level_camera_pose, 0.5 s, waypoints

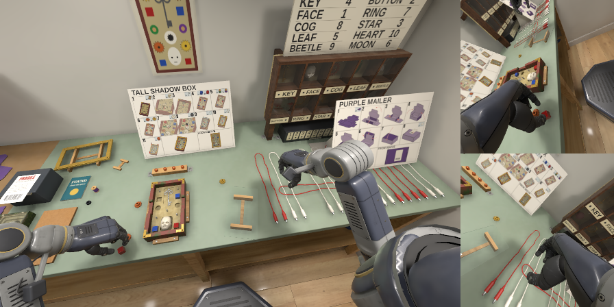R 181 476 334, 0 100 0, -31 0 95, 24, tips 15 19 124, 15 74 125, 7 43 74, -10 40 66, -21 39 59. L -331 570 155, 0 100 -1, -80 0 -60, 11, tips 16 -28 125, 15 -65 126, 6 -44 74, -10 -40 66, -21 -39 59. Base. Camera 619, 0 73 68, 100 0 0
R545619333500600500469500595024t500500500i500500500m500500500r500500500l500500500 L417642289500600499420500440011t500500500i500500500m500500500r500500500l500500500 B500500500

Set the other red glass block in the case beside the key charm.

Ri500499500 L416650289500600500418500442013t500502500i500498500l500500499
